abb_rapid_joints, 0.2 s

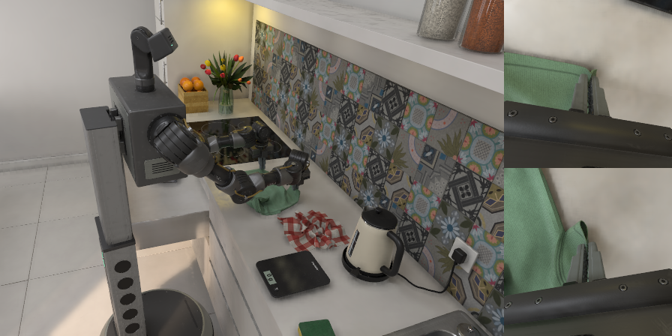R joints 40 -12 9 63 -41 -85 -43, 674 -76 402, 25 31 -92, 96 -17 21, 4. L joints 36 -4 -11 70 16 -100 79, 642 177 383, 12 -1 -99, 98 -13 12, 4. Torso joints 878. Base. Camera -219 -1240 1323, 43 75 -50, 88 -46 6
T_ROB_R: MoveAbsJ [39.7,-12.3,9.5,62.7,-40.7,-85.5,-42.7], vmax, fine, tool0;
T_ROB_R: g_MoveTo 4.2;
T_ROB_L: MoveAbsJ [36.3,-4.4,-11.5,69.8,15.7,-99.9,79.2], vmax, fine, tool0;
T_ROB_L: g_MoveTo 4.0;
Set_torso [877.6];
Set_base [0.0,0.0,0.0];

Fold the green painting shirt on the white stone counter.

T_ROB_R: MoveAbsJ [34.0,-12.8,5.7,75.4,-42.1,-86.9,-40.1], vmax, fine, tool0;
T_ROB_R: g_MoveTo 2.1;
T_ROB_L: MoveAbsJ [32.5,-3.6,-12.4,77.7,16.4,-98.5,79.3], vmax, fine, tool0;
T_ROB_L: g_MoveTo 1.7;
Set_base [-0.1,0.0,0.0];
